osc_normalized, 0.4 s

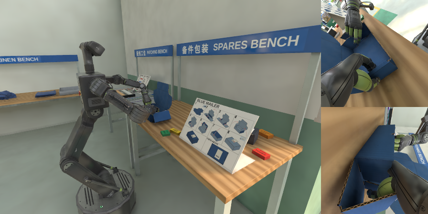R 517 -138 41, 81 -1 -59, 5 100 5, 37, tips 15 21 124, 24 73 125, 6 73 126, -10 40 66, -22 39 60. L 500 115 46, 3 9 -100, 8 99 9, 11, tips 16 -37 123, 22 -63 123, 6 -62 122, -10 -44 56, -22 -42 51. Base. Camera -118 -1263 543, 47 83 -31, 86 -50 -3

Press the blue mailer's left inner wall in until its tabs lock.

[0.000, -0.005, -0.022, 0.000, 0.000, 0.000, 0.22, 0.000, 0.000, 0.000, 0.000, 0.000, 0.000, 0.000, 0.000, 0.000, 0.000, 0.000, 0.000, 0.000, 0.000, 0.000, 0.000, -0.005, 0.019, 0.000, 0.000, 0.000, 0.74, -0.018, 0.183, 0.078, 0.002, -0.051, 0.012, 0.004, -0.039, 0.012, 0.000, -0.004, 0.007, 0.000, 0.000, 0.000, 0.000, 0.000, 0.000]
